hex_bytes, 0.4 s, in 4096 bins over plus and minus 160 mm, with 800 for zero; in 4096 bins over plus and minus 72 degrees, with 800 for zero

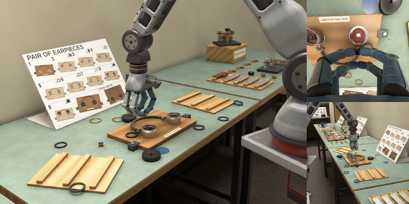R -56 432 1083, -1 100 1, -63 0 -77, 7, tips 18 -12 130, 18 11 131, -18 5 131, -18 -7 131. Camera 1336, -1 34 94, 100 2 0

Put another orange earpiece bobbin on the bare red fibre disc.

8917E78358058017FEFFF800800800800800800800800800800800800
